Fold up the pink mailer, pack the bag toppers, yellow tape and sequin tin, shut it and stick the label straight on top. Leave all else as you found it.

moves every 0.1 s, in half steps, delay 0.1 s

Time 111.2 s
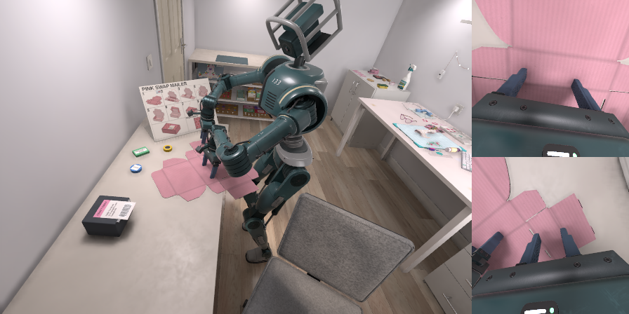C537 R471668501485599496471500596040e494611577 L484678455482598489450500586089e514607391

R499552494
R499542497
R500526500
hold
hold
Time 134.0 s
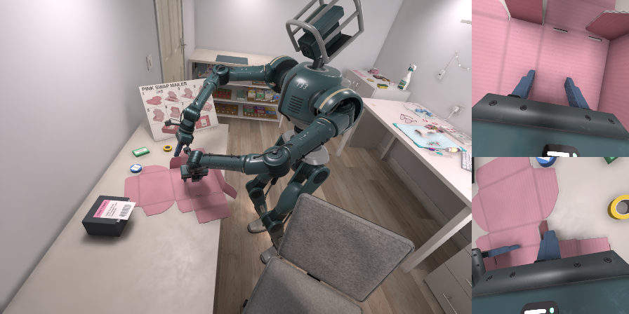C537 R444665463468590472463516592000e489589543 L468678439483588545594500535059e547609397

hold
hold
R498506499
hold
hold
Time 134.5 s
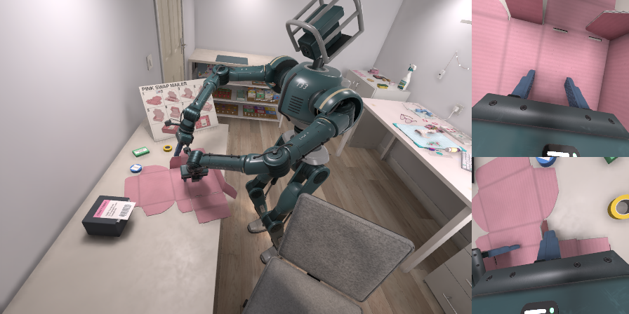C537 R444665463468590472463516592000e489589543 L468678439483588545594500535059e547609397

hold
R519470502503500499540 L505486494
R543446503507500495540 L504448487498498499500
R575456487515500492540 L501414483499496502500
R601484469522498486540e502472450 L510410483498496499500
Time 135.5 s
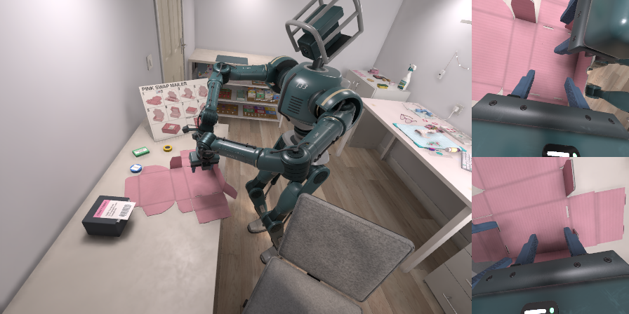C537 R474663455480598492463500593057e490584530 L483656432485592537593500538060e558595380

R500566500e507534490 L617498478484500492500
R500552500e507526490 L614506488484500492500e558480466
R500542500e506524492 L611518500484502492500
R500526500e504514495 L601532511486502493500
L587546513488500492500
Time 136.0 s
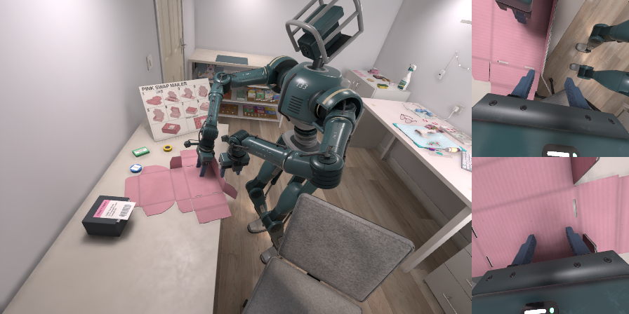C537 R474679455480598493463500593060e492593526 L513656428490597522593501537060e575590368

L549566508494500495500
L516578503
L502554501
hold
hold
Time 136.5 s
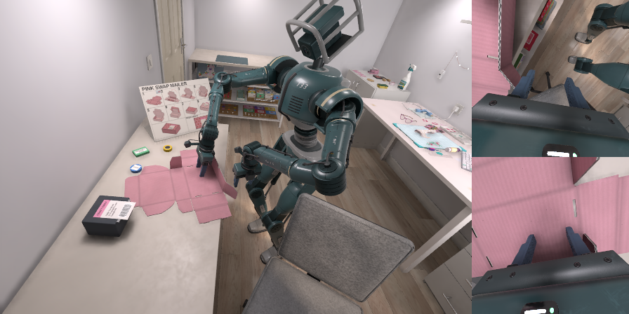C537 R474679455480598493463500593060e492593526 L526672430493598516593500537060e578596368

L496500498
hold
hold
L495502497
L493502497
hold
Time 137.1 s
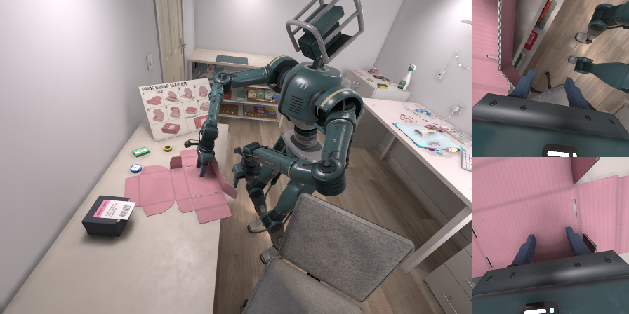C537 R474679455480598493463500593060e492593526 L525672430493598516593500537060e578596368

hold
hold
R500524500 L487500467
L473500436
L464500436
L459500456
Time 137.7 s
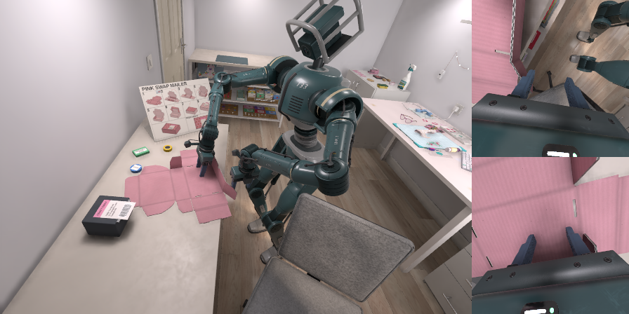C537 R474679455480598493463499593060e492593526 L523671423493598516593500537060e580595367

L453500473498500499500
L452500484
L450500498e462496515
L448498511
L452498526
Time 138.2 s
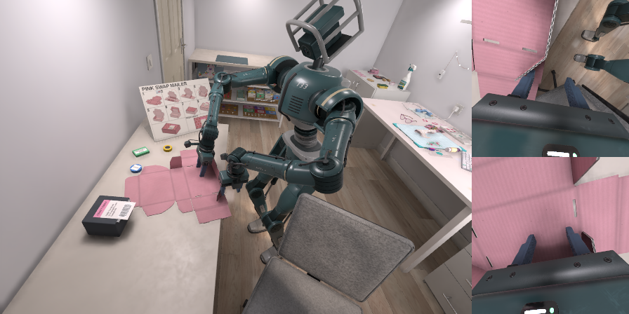C537 R474679455480598493463499593060e492593526 L511671417494599516593500537060e575595370

L461502535
L473502538
L481504540500500500480
L472506544
L463508544500500500470
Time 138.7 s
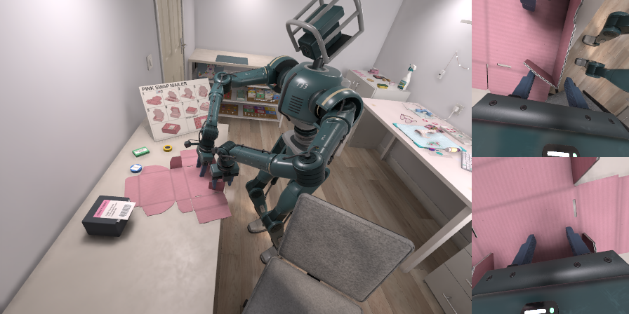C537 R474679455480598493463499593060e492593526 L502671426494599516593500537054e564596375

L478506532
L501504516502500501478
L509502504
L503502499500500500492
hold
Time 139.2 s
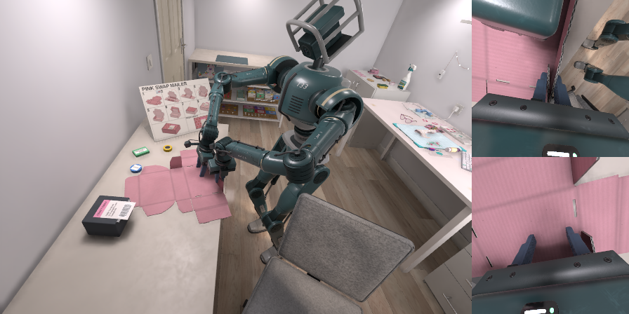C537 R474679455480598493463499593060e492593526 L500671434493598516593500537014e560598379

L496502498
hold
L496502498500500500519
L495502497
L493502497500500500526
L489494495
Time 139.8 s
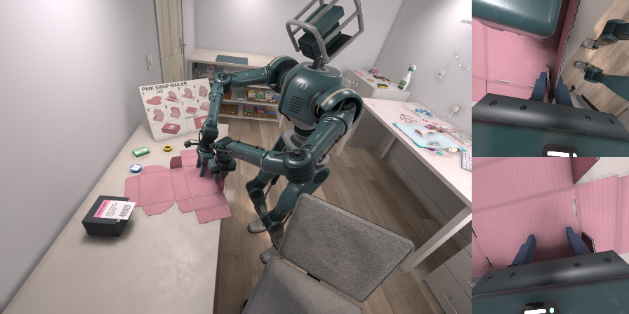C537 R474679455480598493463500593060e492593526 L499671434493599516593500537023e559598379

L486484493500500500513
L486474493e497480496
L489466495
L493456497
L492454494502494501460
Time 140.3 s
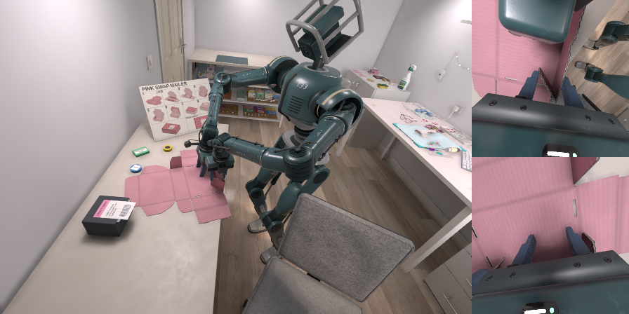C537 R474679455480598493463500593060e492593526 L497666432493599515593501537045e558595379

L478470472505462504460
L464490450506428510460
L456500439507414514467e527500482
L455498436507412514500e520494485
L456498435507410514500
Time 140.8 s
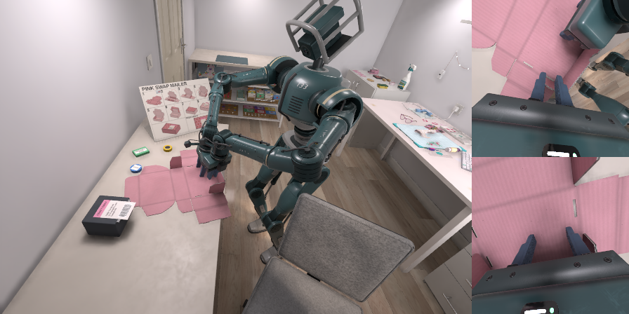C537 R474679455480598493463499593060e492593526 L491658424480597513568504574015e563592375

L456498435507410514500
L457498433507410514500
L459502432507412514500
L462524426506426512500
L465548421505442509500e490520511
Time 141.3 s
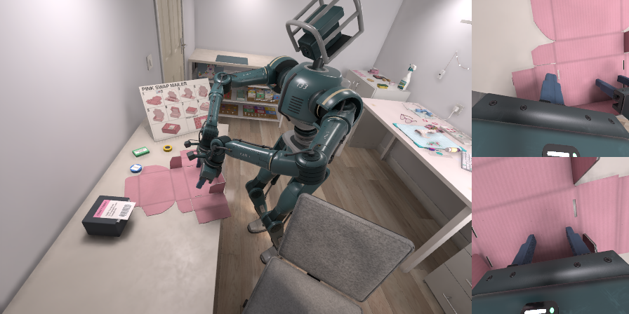C537 R474679455480598493463500593060e492593526 L480657406463593493489503599000e565594374

L472572424503468504500e492526512
L479584437e491530514
L488582461500500500500
L494568484
L499540497
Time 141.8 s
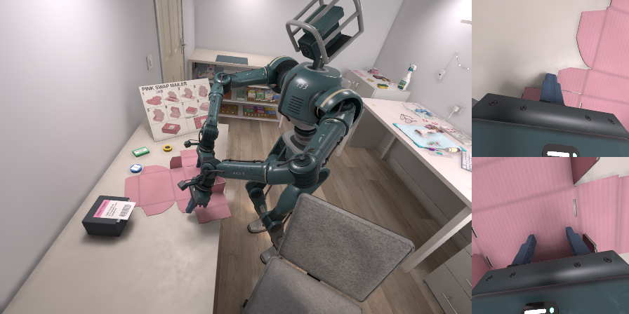C537 R474679455480598493463499593060e492593526 L473675388462591485463500593000e563601378

L498514499
hold
R500526500
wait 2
L494508508
L490504515
L488502521
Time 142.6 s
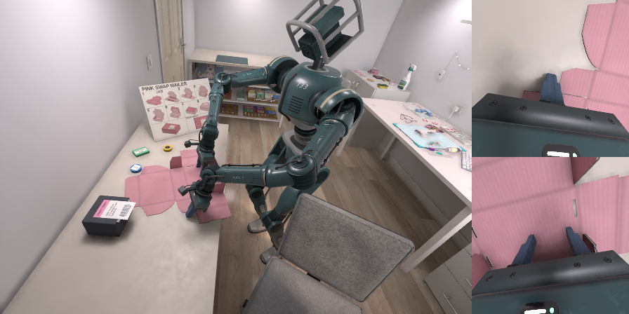C537 R474679455480598493463499593060e492594526 L473678388462591484463500593000e562603379

L490500517
L494492508
L494482508
L493478510502502501500
L492476512
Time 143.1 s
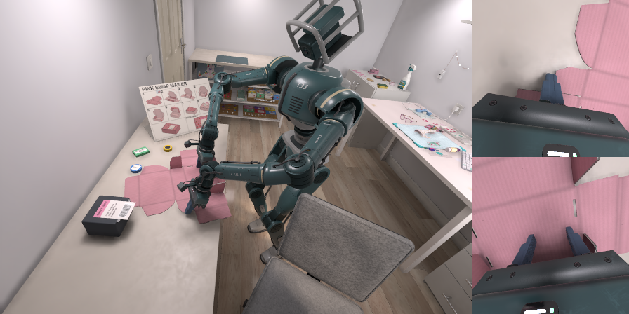C537 R474679455480598493463499593060e492593526 L472676391463591484463501593000e561603380

L491474514
L490472517504502502500
L488472521507500503500
L485474526512500503500
L481480540515502505500
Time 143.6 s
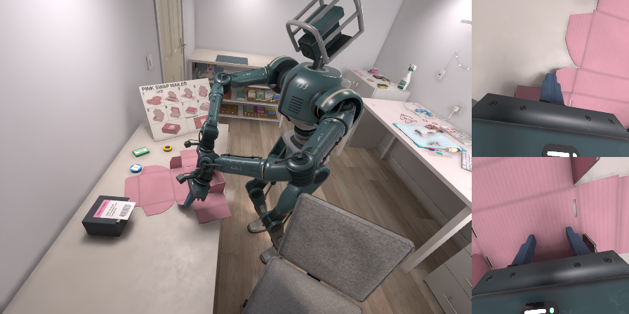C537 R474679455480598493463499593060e492594526 L471668394461591486463499593000e561600379

L477488553519502507500
L473500560521502508500e488508512
L474504554521500508500e488506512
L479512550521500508500
L480522546519500507500
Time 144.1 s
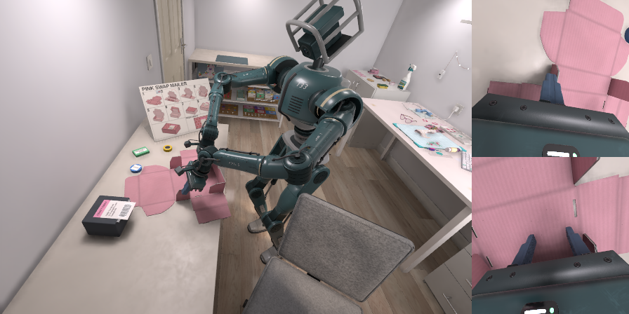C537 R474679455480598493463500593060e492593526 L466665407456590501464481592000e559600381

L481532540517500506500
L484538534517500506500
L489538523512500503500
L491534514
L494526508
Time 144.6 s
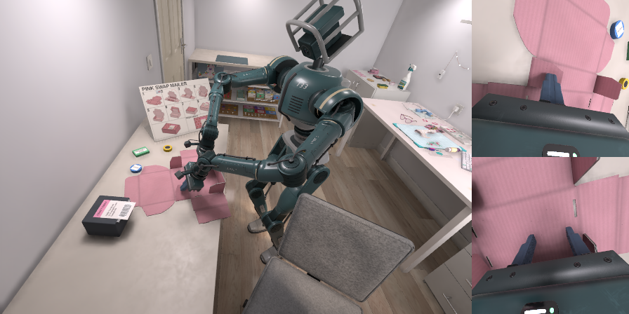C537 R474679455480598493463499593060e492593526 L462673417451586514466466587000e557607385

L496518503
hold
L498502499
L501488494
L503470484498500499500
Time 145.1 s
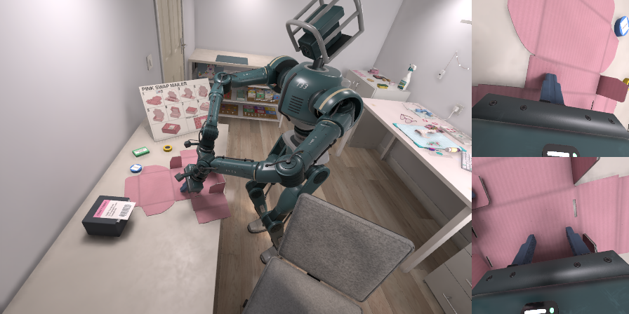C537 R474679455480598493463500593060e492593526 L461676418451586514466466588000e556609386

L508460469491500496500
L513460455482500491500
L518470444477500491500e506460478
L520484441477500491500
L510496460486500493500
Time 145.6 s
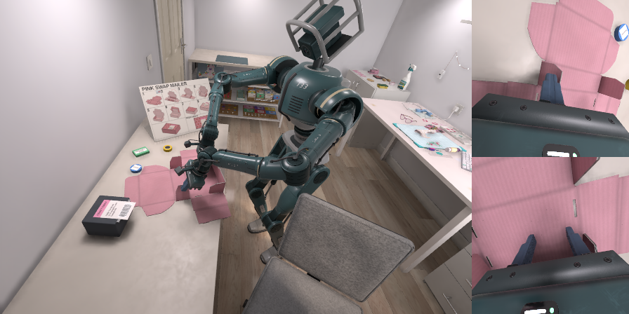C537 R474679455480598493463500593060e492593526 L465666409454589504465478591000e559602381

L501502485
hold
hold
hold
L498504499
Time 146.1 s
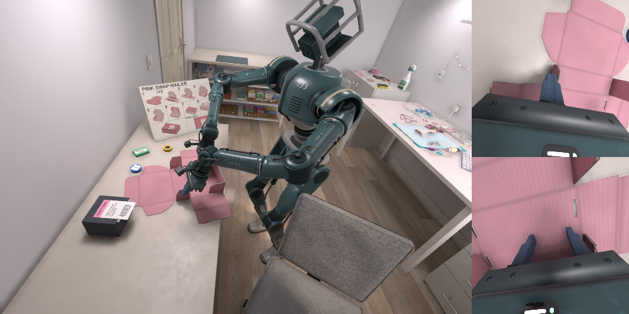C537 R474679455480598493463500593060e492593526 L467665404457590498464485592000e559600380

L498506499
hold
hold
hold
L492492498498502472532
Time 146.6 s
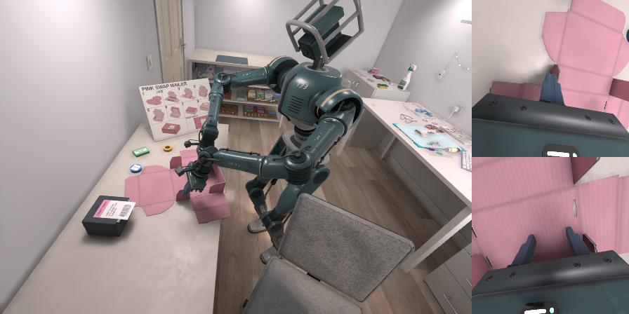C537 R474679455480598493463500593060e492593526 L467665404457590498464485592000e559600380

L488478501497504445500
L483478516500504445500
L484498524498502457500
L489524515498502477500
L494542504500500491469
